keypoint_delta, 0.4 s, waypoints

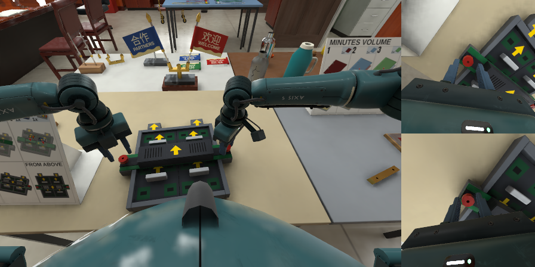R 86 419 311, 0 100 0, -61 0 -79, 36. L -241 389 265, 0 100 0, 84 0 55, 40. Base. Head 0 49. Camera 476, 0 75 66, 100 0 0

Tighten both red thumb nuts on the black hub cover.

R500499500500500501500500501 L500528500500501501500501501 B500500500
